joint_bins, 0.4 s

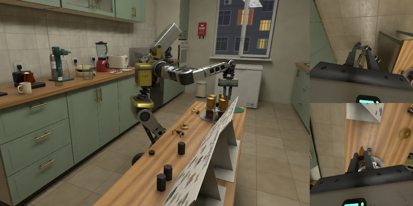R joints 87 87 -73 92 82 -107 113, 358 -542 216, -4 -14 -99, -94 34 -1, 17. L joints 88 95 -58 125 -71 114 69, 268 389 273, 0 0 -100, 57 -82 0, 30. Torso joints 334. Base. Camera -412 -1655 557, 25 93 -29, 97 -26 1

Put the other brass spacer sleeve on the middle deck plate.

148 119 130 167 149 102 178 0 138 128 118 129 127 128 128 71 129 128 128 128
